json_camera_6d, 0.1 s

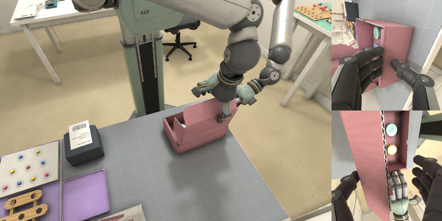R 153 -18 633, -7 46 89, -38 -83 40, 93, tips 0 -56 145, 23 54 147, 0 54 147, -23 55 147. L 229 2 794, -78 60 19, 49 39 78, 12, tips 0 16 145, 23 -14 147, 0 -14 146, -23 -14 147. Base. Camera 686, -2 -64 -77
{"right": {"position": [0.153, -0.018, 0.633], "rotation": [-0.921, 0.310, -0.235, -0.382, -0.835, 0.397], "gripper": 0.093, "thumb": [0.000, -0.056, 0.145], "index": [0.023, 0.054, 0.147], "middle": [0.000, 0.054, 0.147], "ring": [-0.023, 0.055, 0.147]}, "left": {"position": [0.229, 0.002, 0.794], "rotation": [-0.392, -0.702, 0.595, 0.492, 0.386, 0.780], "gripper": 0.012, "thumb": [0.000, 0.016, 0.145], "index": [0.023, -0.014, 0.147], "middle": [0.000, -0.014, 0.146], "ring": [-0.023, -0.014, 0.147]}, "base": [0.000, 0.000, 0.000]}

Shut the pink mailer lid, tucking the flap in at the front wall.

{"right": {"position": [0.148, -0.046, 0.649], "rotation": [-0.921, 0.307, -0.239, -0.370, -0.883, 0.290], "gripper": 0.087, "thumb": [0.000, -0.055, 0.145], "index": [0.023, 0.051, 0.147], "middle": [0.000, 0.051, 0.147], "ring": [-0.023, 0.050, 0.147]}, "left": {"position": [0.229, 0.007, 0.801], "rotation": [-0.397, -0.705, 0.588, 0.501, 0.370, 0.782], "gripper": 0.000, "thumb": [0.000, 0.015, 0.145], "index": [0.023, -0.006, 0.144], "middle": [0.000, -0.006, 0.144], "ring": [-0.023, -0.006, 0.144]}, "base": [0.000, 0.000, 0.000]}
